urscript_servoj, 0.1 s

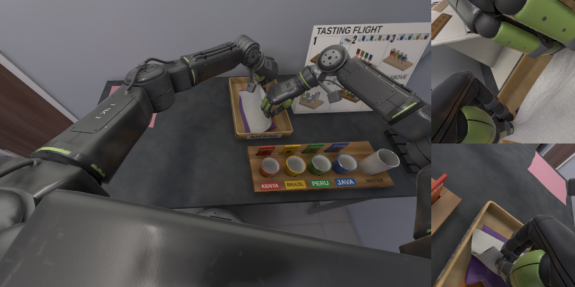R joints 73 36 -75 77 109 -75 -67, 504 -124 75, 0 0 -100, -21 98 0, 0, tips 16 50 120, 16 61 125, 4 56 124, -13 54 122, -27 55 109. L joints 77 1 -82 48 76 -43 -41, 667 -78 76, 44 10 -89, -21 98 0, 0, tips 13 -40 125, 19 -53 126, 4 -50 126, -13 -47 121, -27 -49 109. Torso joints 436. Base. Head 10 60. Camera 91 10 537, 49 9 -87, 17 -98 0
servoj([1.2691, 0.6360, -1.3058, 1.3520, 1.9032, -1.3108, -1.1741]) # right
rq_move(255) # right
set_thumb([0.016, 0.050, 0.120]) # right
set_index([0.016, 0.061, 0.125]) # right
set_middle([0.004, 0.056, 0.124]) # right
set_ring([-0.013, 0.054, 0.122]) # right
set_little([-0.027, 0.055, 0.109]) # right
servoj([1.3504, 0.0183, -1.4242, 0.8308, 1.3214, -0.7442, -0.7188]) # left
rq_move(255) # left
set_thumb([0.013, -0.040, 0.125]) # left
set_index([0.019, -0.053, 0.126]) # left
set_middle([0.004, -0.050, 0.126]) # left
set_ring([-0.013, -0.047, 0.121]) # left
set_little([-0.027, -0.049, 0.109]) # left
set_torso([0.436])
set_base([0.000, 0.000, 0.0000])
set_head([0.1744, 1.0476])

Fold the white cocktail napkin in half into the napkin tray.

servoj([1.2739, 0.6497, -1.3421, 1.3417, 1.9259, -1.2898, -1.2071]) # right
set_thumb([0.020, 0.074, 0.105]) # right
set_index([0.019, 0.039, 0.116]) # right
set_middle([0.004, 0.049, 0.120]) # right
servoj([1.3362, -0.0185, -1.4230, 0.7780, 1.3225, -0.7262, -0.7409]) # left
set_thumb([0.017, -0.062, 0.116]) # left
set_index([0.019, -0.037, 0.120]) # left
set_middle([0.004, -0.042, 0.122]) # left
set_base([0.000, 0.000, -0.0003])
set_head([0.1728, 1.0473])
